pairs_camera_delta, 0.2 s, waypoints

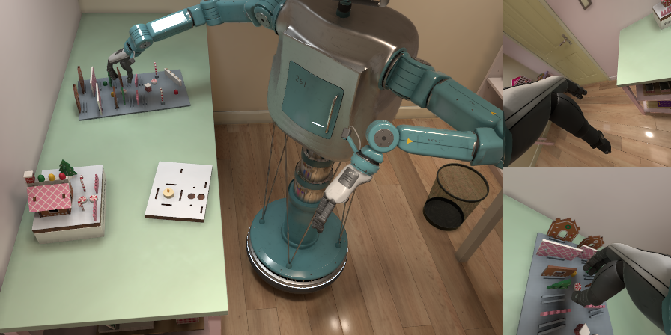R -500 -345 1713, -5 69 73, -94 -28 20, 48, tips 15 15 125, 21 78 125, 4 78 126. L 194 107 1075, -6 68 73, 69 -51 52, 96, tips 15 12 123, 21 -106 124, 4 -106 125. Base. Camera 1162, 6 -68 -73

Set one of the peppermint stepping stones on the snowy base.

R: position x=-17 y=-10 z=+37 rotation rx=+0.3 ry=+1.9 rz=+2.3 grip=-1 thumb thumb_x=+0 thumb_y=+0 thumb_z=+0 index index_x=+0 index_y=+0 index_z=+0 middle middle_x=+0 middle_y=+0 middle_z=+0 | L: position x=+0 y=+0 z=+0 | base forward=+0 left=+0 turn_left=+0.0
